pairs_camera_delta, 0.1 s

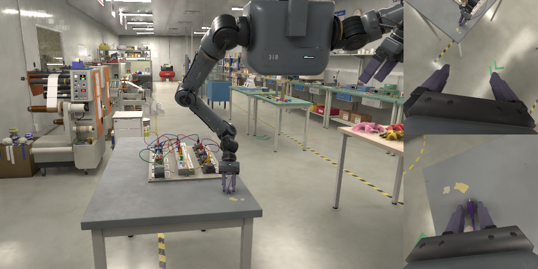R 122 244 1369, -4 91 -41, -100 -2 5, 32. L 530 -177 943, -31 74 59, 79 -15 60, 94. Base. Camera 1408, 1 -97 -24

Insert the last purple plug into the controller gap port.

R: position x=+0 y=+1 z=+0 rotation rx=+0.2 ry=-0.1 rz=+0.1 grip=-32 | L: position x=+0 y=+0 z=+0 | base forward=+0 left=+0 turn_left=+0.0
